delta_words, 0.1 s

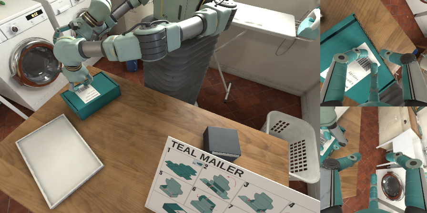R -398 446 626, -70 56 -45, -66 -26 70, 61, tips 0 -39 146, 33 19 147, -33 19 147. L -348 560 519, -25 94 24, -67 -35 65, 31, tips 0 24 146, 21 -11 145, -21 -10 145. Base. Camera 1466, 4 81 58, 100 -5 0

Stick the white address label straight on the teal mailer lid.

R left 1 down 1 near 1 tipaway 0 close 1t500500500i500500500m500500500 L down 3 away 1 tipaway 0 open 2i500498502m499498501 B500500500
